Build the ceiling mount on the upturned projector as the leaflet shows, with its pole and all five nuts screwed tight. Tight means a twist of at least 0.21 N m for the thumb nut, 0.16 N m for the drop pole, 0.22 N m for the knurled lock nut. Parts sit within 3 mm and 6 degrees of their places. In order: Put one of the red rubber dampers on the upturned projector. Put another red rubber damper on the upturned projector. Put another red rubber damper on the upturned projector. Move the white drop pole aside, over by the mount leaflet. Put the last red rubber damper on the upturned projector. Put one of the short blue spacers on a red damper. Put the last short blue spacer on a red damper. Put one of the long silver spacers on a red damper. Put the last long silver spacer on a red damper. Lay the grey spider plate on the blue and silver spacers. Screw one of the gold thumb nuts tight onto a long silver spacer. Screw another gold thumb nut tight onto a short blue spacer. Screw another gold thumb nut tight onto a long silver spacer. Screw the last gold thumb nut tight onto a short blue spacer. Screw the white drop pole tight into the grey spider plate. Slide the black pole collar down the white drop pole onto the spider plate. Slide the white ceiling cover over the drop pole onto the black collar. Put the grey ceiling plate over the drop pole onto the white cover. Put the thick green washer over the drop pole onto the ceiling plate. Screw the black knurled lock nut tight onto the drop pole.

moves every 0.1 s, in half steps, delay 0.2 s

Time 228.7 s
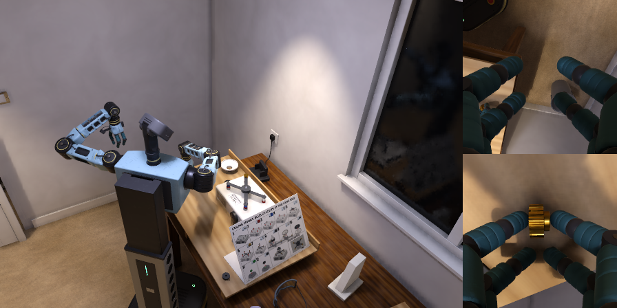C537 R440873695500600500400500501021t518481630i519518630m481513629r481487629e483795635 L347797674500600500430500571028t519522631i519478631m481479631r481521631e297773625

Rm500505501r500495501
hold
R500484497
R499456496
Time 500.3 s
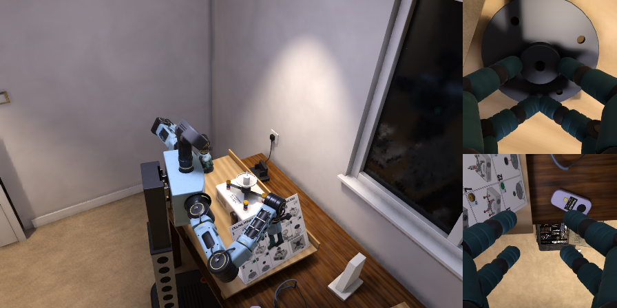C537 R549796500500600500546500411038t519473631i519528631m481527631r481473631e501772450 L467873713500600501586501449028t518522630i519477631m481495625r481505625e407777686

Lt500477491i500535483m500514492r500486493
L498496499i500534484m500513493r500487493
L501474498498498499500
L507444493498496499500t500478492i500533485m500512494r500488494
L529414471498492499500t500479492i500532485r500489494e477496485
L552394446498490499500m500511494e487500491
L575388423500486500500t500480493i500532486r500490495e507504504
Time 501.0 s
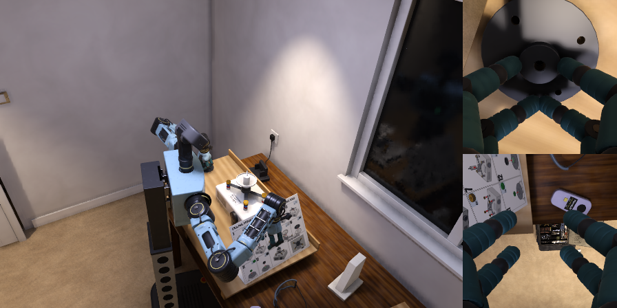C537 R549796500500600500546500411038t519473631i519528631m481527631r481473631e501772450 L467869713500600501587500450028t518522630i519477631m481494625r481505625e406776685

L588388410500482500500
L594392404500480500500t501481493i500531487m500510495r500491495
L597394404498478499500
L598394402498478499500i500530487
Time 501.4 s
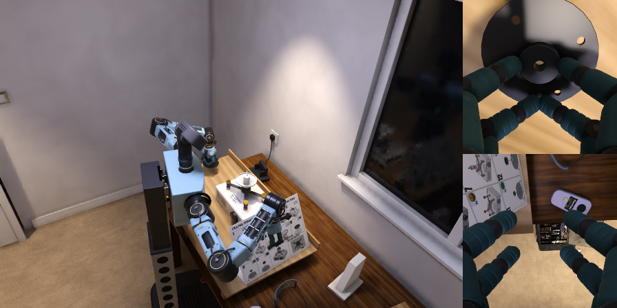C537 R549796500500600500546500411038t519473631i519528631m481527631r481473631e501772450 L477852702501600501590500456028t518522630i519477631m481494626r481505625e406776684

L597394401497478501500m500509495
L597392401499478502500
L597392401499476502500
L599392400498476499500
